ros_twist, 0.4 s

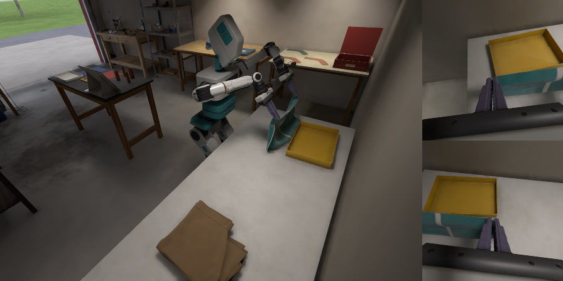R 571 -188 232, 61 0 -80, -4 -100 -3, 7. L 571 162 231, 60 0 -80, 0 -100 0, 4. Base. Camera 883 -1229 872, -49 63 -61, 81 58 -5

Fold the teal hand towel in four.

right_twist: {linear: {x: -0.122, y: -0.002, z: -0.078}, angular: {x: 0.00, y: 0.22, z: 0.00}}
right_gripper: {position: 0.000}
left_twist: {linear: {x: -0.122, y: 0.000, z: -0.076}, angular: {x: 0.01, y: 0.23, z: -0.02}}
left_gripper: {position: 0.000}
cmd_vel: {linear: {x: 0.000, y: 0.000}, angular: {z: 0.000}}
